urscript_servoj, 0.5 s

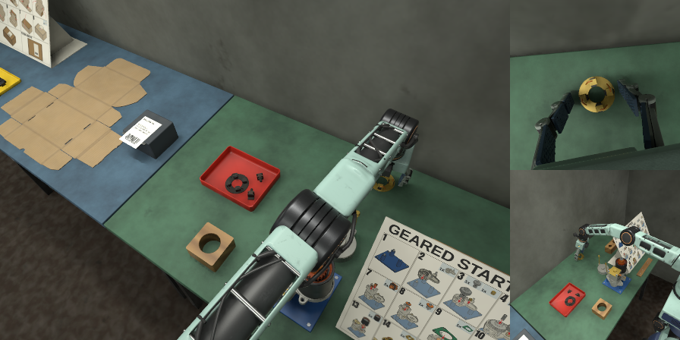R joints 7 81 14 30 -11 52 -12, 811 -25 878, 29 6 -95, 19 -98 0, 86. Torso joints 442. Base. Camera 163 -159 1719, 45 42 -79, 58 -81 -10
servoj([0.1224, 1.4196, 0.2495, 0.5288, -0.1968, 0.9108, -0.2180])
rq_move(96)
set_torso([0.442])
set_base([0.000, 0.000, 0.0000])

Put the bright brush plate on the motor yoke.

rq_move(151)
